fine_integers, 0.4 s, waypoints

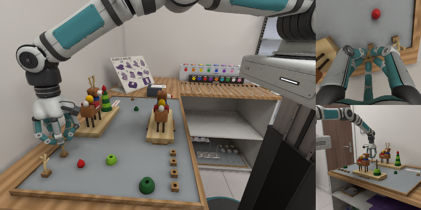R 778 81 953, 0 0 -100, 96 30 0, 27, tips 0 -21 147, 21 -7 146, 13 18 146, -12 17 146, -21 -7 146. Base. Camera 441 468 1249, 4 -92 -39, -100 -6 3
77823,8134,95307,18622,25239,-30,2709,0,-2140,14681,2086,-690,14639,1276,1793,14638,-1232,1728,14638,-2098,-682,14641,0,0,0

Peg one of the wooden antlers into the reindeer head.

77780,8106,94881,18636,25215,13,1239,0,-1271,14686,1339,-463,14653,849,1144,14652,-806,1080,14652,-1355,-418,14654,2,-9,1
